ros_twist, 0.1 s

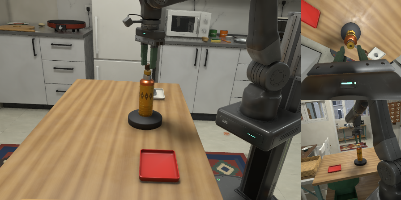R 500 -211 237, 0 0 -100, 4 -100 0, 40. Camera 991 470 452, -55 -74 -39, -81 58 6

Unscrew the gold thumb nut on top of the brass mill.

twist: {linear: {x: 0.009, y: -0.004, z: -0.060}, angular: {x: 0.00, y: 0.00, z: 0.00}}
gripper: {position: 0.040}
